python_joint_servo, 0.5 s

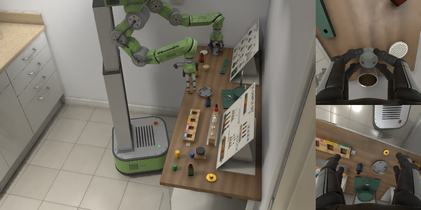R joints 22 -43 71 89 110 159 -2, 345 -303 167, 0 0 -100, 0 100 0, 126, tips 18 -74 147, 18 74 147, -18 74 147, -18 -74 147. L joints 1 49 -12 50 147 105 111, 643 209 43, 0 0 -100, -82 57 0, 22, tips 19 19 146, 18 -19 146, -18 -19 146, -18 20 146. Torso joints 803. Base. Camera 54 -1834 1350, 5 75 -66, 99 -11 -6
right.servo_j([0.383, -0.753, 1.232, 1.560, 1.922, 2.780, -0.032])
right.gripper.move(0.126)
right.move_thumb(0.018, -0.074, 0.147)
right.move_index(0.018, 0.074, 0.147)
right.move_middle(-0.018, 0.074, 0.147)
right.move_ring(-0.018, -0.074, 0.147)
left.servo_j([0.021, 0.863, -0.214, 0.871, 2.565, 1.836, 1.939])
left.gripper.move(0.022)
left.move_thumb(0.019, 0.019, 0.146)
left.move_index(0.018, -0.019, 0.146)
left.move_middle(-0.018, -0.019, 0.146)
left.move_ring(-0.018, 0.020, 0.146)
torso.move(0.803)
base.move(0.000, 0.000, 0.000)

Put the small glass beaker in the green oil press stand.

right.servo_j([0.384, -0.753, 1.231, 1.560, 1.923, 2.779, -0.032])
left.servo_j([-0.058, 0.659, -0.040, 1.259, 2.233, 2.396, 1.405])
left.gripper.move(0.006)
left.move_thumb(0.019, 0.009, 0.143)
left.move_index(0.018, -0.006, 0.141)
left.move_middle(-0.018, -0.006, 0.142)
left.move_ring(-0.018, 0.006, 0.141)
